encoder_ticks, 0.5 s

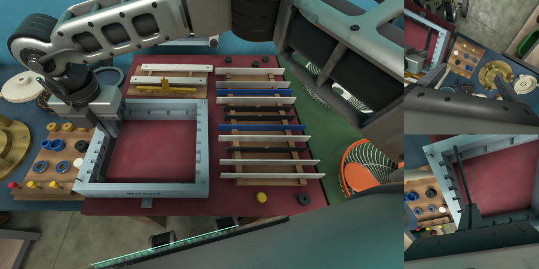R joints 95 -11 -102 75 -82 79 98, 381 136 91, 0 0 -100, -24 -97 0, 3. L joints 105 77 -76 114 -74 114 -139, 340 350 276, 0 0 -100, 0 100 0, 110. Torso joints 361. Base. Head -13 57. Camera 108 -16 440, 52 -12 -84, -23 -97 0
3125,1918,884,2899,1118,2941,3169,3,3247,2924,1179,3350,1207,3348,470,110,361,0,0,2048,1897,2701

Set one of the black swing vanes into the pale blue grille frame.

3110,1913,871,2891,1107,2928,3168,0,3247,2924,1179,3350,1207,3348,469,110,361,0,0,2048,1898,2701
